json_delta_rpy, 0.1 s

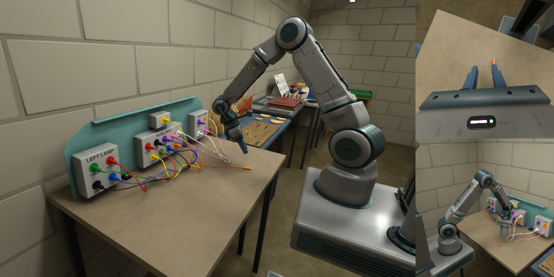R 431 -156 89, -45 -22 -86, -40 91 -3, 30. Base. Camera 173 723 492, 42 -83 -37, -88 -46 4

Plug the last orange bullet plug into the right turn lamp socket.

{"arm": {"position": {"x": -3.5, "y": 5.2, "z": -6.0}, "rotation": {"roll": 0.3, "pitch": 0.0, "yaw": -1.5}}}
